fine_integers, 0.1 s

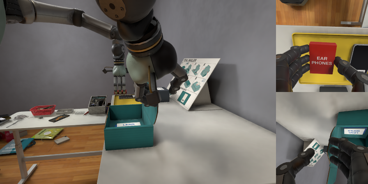R 637 -164 191, 38 62 -69, -93 26 -28, 30, tips 0 -25 145, 23 23 147, 0 23 147, -23 23 147. L 538 373 86, 1 0 -100, 5 100 0, 47, tips 0 33 144, 23 -32 146, 0 -32 146, -23 -31 147. Base. Camera 538 -509 269, 12 97 -22, 99 -12 -1
63723,-16430,19067,-15246,17848,3145,3024,0,-2484,14518,2303,2294,14661,0,2310,14659,-2303,2295,14670,53839,37321,8621,710,31314,-25,4692,0,3289,14436,2303,-3233,14632,0,-3173,14645,-2303,-3111,14662,0,0,0

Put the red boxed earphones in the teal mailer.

63842,-16503,18964,-15240,17851,3163,2985,0,-2492,14510,2303,2306,14656,0,2320,14654,-2303,2305,14665,53509,31862,9524,574,31329,-25,3230,0,1704,14045,2303,-2318,14423,0,-2257,14432,-2303,-2192,14438,-6,-4,1
